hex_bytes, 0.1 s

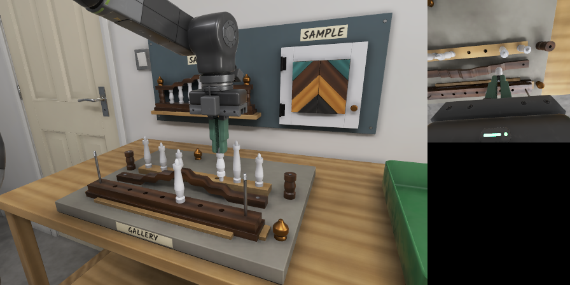R 4 175 534, 0 100 0, 90 1 -45, 6. Camera 327, -1 30 96, 100 5 0

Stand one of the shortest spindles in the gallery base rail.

70A89D7DF800800800FF0
